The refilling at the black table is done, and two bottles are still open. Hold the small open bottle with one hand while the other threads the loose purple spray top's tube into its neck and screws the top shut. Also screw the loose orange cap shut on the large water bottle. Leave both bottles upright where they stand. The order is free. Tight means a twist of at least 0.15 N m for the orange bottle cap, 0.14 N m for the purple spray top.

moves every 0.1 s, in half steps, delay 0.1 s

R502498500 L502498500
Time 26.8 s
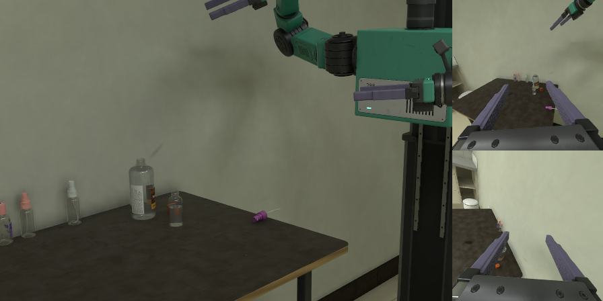C513 R489506648407537496485474595080e549526708 L566547565407509535535502594080e672589566

R496510498500500498500
R489528493499498494500
R477552488497498488500
R466580480496496481492
R456598475496496479500
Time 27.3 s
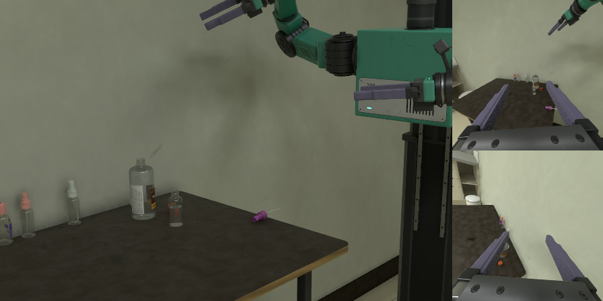C513 R485514645410543494482476595080e550526709 L567547565407509535535502594080e672589566

R454602473494494477500
R456602475494494477500
R456602475494496477492 L502500500
R456602473494496477500
R454604473496496478492
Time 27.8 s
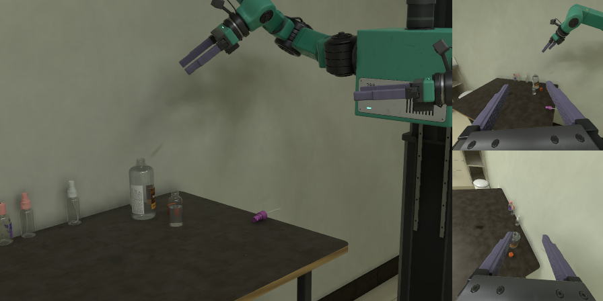C513 R472543639422561488474485596064e550526708 L566547565407509535535502594080e672589566

R454604473496494478500
R454602473494494477494
R456600475494496477500
R456600475496496478500
R464584478498496482500
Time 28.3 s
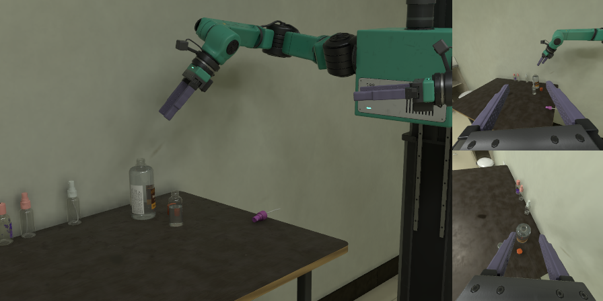C513 R459571632438576482468496595050e539527702 L566547565407509535535502594080e672589566

R475558485497498488500
R489530493499500494500
R498508496
hold
hold
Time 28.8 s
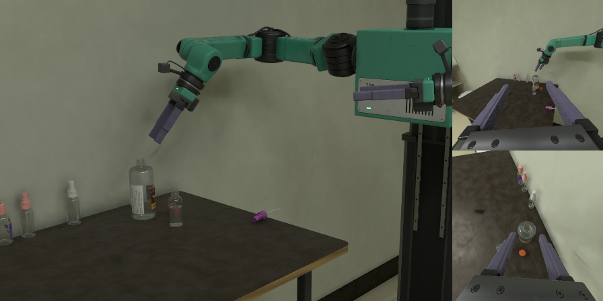C513 R454583629444581481467500594050e532531697 L566547565407509535535502594080e672589566

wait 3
R504496500
hold
R502496500
hold
hold
R494510497
R484524494
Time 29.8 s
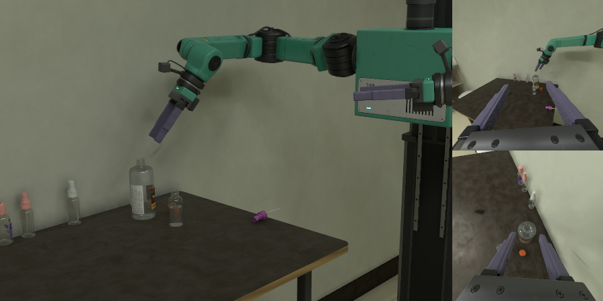C513 R454583629444581481467500594050e532531697 L566547565407509535535502594080e672589566

R473540489
R467550487
R469546489
R477536492
R486522495
